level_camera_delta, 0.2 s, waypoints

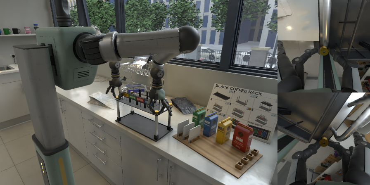R 96 459 929, 0 100 0, 99 0 -11, 15, tips 0 -17 143, 23 83 143, 0 16 145, -23 82 143. L -163 458 1178, 2 100 0, 68 -1 -73, 32, tips 0 26 144, 23 -102 129, 0 -24 147, -23 -102 129. Base. Camera 661, -1 34 94, 100 2 0

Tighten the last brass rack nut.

R500498504501504500485t500514494i500497501m500477488r500497501 L500500501500500500499t500500500i500501501m500500500r500500500 B500500500
